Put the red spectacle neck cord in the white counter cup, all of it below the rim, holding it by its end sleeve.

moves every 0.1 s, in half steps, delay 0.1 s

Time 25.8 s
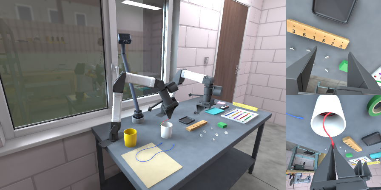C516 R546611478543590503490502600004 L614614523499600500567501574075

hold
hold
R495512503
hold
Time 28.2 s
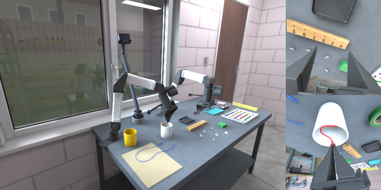C516 R544618478538592503485504599004 L614614523499600500567501574075

R492552499497486506500
R490550501497488506500
R490548501497488506500
R492540501497490506500
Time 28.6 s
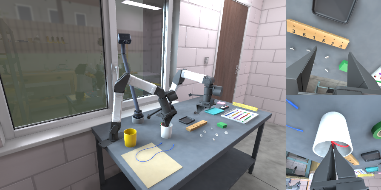C516 R542626477535593503477506597004 L614614523499600500567501574075

R495530503499492506500
R497520506
hold
R499512504
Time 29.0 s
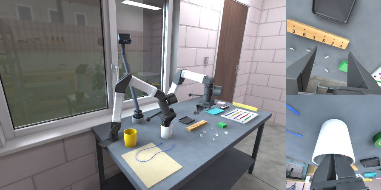C516 R541630477533594502473507596004 L614614523499600500567501574075

hold
hold
hold
hold
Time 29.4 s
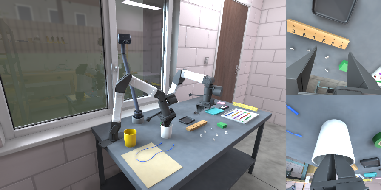C516 R541630477533594502473507596004 L614614523499600500567501574075

R499512504500496500513
hold
hold
R499508506502498502500
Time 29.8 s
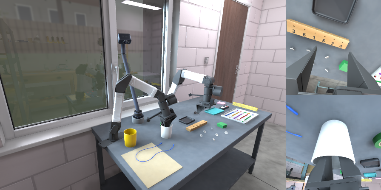C516 R541631476533594502473507596016 L614614523499600500567501574075

R499502504
R500490502
R500464502
R501430504
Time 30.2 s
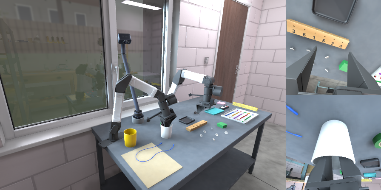C516 R541630476533594502473507596017 L614614523499600500567501574075

R503404507500498498540
R501390506503498496540
R497398508503498496540
R497420506501498496522
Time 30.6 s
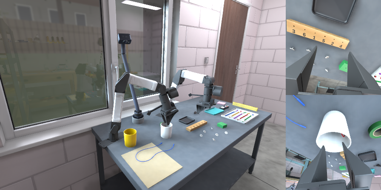C516 R541617477531595502472507596053 L614614523499600500567501574075

R497446504
R497466504502500498500
hold
hold
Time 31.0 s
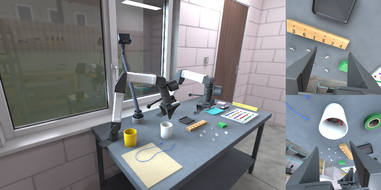C516 R541607477532595503472507596075 L614614523499600500567501574075

hold
hold
hold
hold
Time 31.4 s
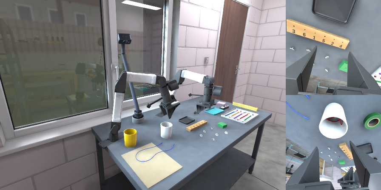C516 R541606477532595503472507596075 L614614523499600500567501574075

hold
hold
hold
hold
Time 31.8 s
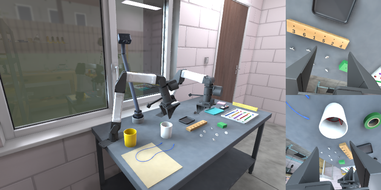C516 R541606477532595503472507596075 L614614523499600500567501574075

hold
hold
hold
hold
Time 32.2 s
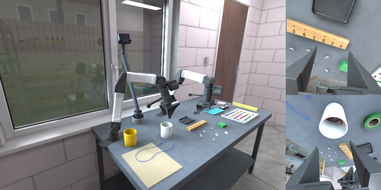C516 R541606477532595503472507596075 L614614523499600500567501574075

done
